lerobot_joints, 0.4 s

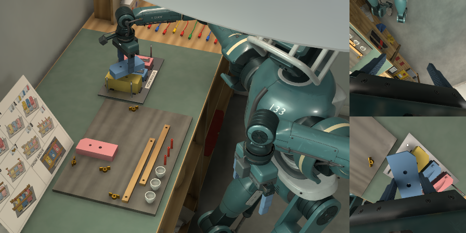R joints 87 100 -88 89 -90 89 -22, 310 -611 118, 0 0 -100, 20 -98 0, 56. L joints -10 129 39 116 -45 92 -135, 323 262 346, 0 0 -100, 0 100 0, 110. Torso joints 403. Base. Camera 879 947 1336, -34 -67 -66, -91 42 4
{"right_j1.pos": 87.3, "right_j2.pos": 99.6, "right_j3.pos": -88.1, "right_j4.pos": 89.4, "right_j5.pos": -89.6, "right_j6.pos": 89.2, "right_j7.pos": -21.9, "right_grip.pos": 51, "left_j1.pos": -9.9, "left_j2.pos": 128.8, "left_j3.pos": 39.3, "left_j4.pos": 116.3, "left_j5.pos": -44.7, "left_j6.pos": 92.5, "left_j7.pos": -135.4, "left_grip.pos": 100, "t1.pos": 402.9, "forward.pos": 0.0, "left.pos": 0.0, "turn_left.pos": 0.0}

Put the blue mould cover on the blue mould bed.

{"right_j1.pos": 87.5, "right_j2.pos": 101.7, "right_j3.pos": -92.8, "right_j4.pos": 78.5, "right_j5.pos": -88.8, "right_j6.pos": 84.9, "right_j7.pos": 7.8, "right_grip.pos": 42, "left_j1.pos": -9.9, "left_j2.pos": 128.6, "left_j3.pos": 39.2, "left_j4.pos": 116.6, "left_j5.pos": -44.9, "left_j6.pos": 92.3, "left_j7.pos": -135.4, "left_grip.pos": 100, "t1.pos": 404.2, "forward.pos": -0.1, "left.pos": -0.1, "turn_left.pos": 0.0}
